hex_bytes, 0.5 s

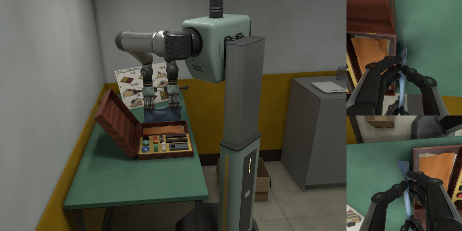R -24 729 1705, 0 100 0, 7 0 -100, 0, tips 0 -1 141, 23 15 147, 0 14 148, -23 15 147. L -177 731 1692, 1 100 -1, -6 1 100, 0, tips 0 3 143, 23 -14 147, 0 -12 150, -23 -14 147. Base. Camera 858, -2 42 91, 100 4 0

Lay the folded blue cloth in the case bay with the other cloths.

81298B968800800800FFF8008008008008008008008008008008008007EA670965800800800FFF800800800800800800800800800800800800800800800
